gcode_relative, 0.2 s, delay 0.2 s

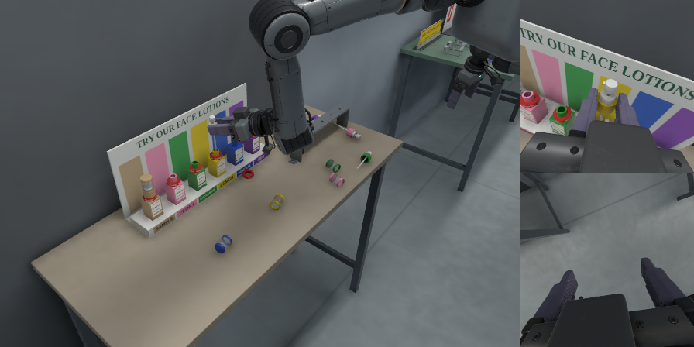R 299 -237 933, 19 -6 -98, 25 -96 11, 94. L 330 641 1011, 71 64 -29, 68 -74 2, 29. Base. Camera -647 919 1611, 73 -31 -60, -39 -92 0

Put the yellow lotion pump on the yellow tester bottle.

T2 G91 G1 X-0.1 Y-0.3 Z-13.7 A0.0 B0.0 C0.0 S18.7
